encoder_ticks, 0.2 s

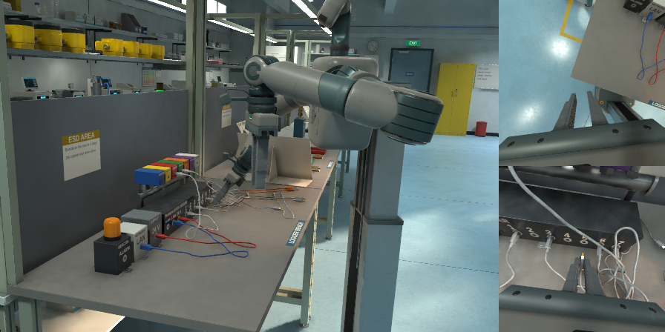R joints 50 61 -102 128 7 -76 108, 466 -343 850, 54 -16 -82, -29 -96 -1, 13. L joints 128 99 -116 134 -86 103 -132, 333 497 1149, 0 0 -100, 20 -98 0, 27. Torso joints 852. Base. Camera 392 1532 1405, -3 -98 -21, -100 3 4
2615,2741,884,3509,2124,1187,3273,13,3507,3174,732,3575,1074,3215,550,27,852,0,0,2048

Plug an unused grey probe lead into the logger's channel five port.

2621,2739,888,3499,2134,1196,3266,0,3507,3173,731,3574,1074,3214,550,27,852,0,0,2048
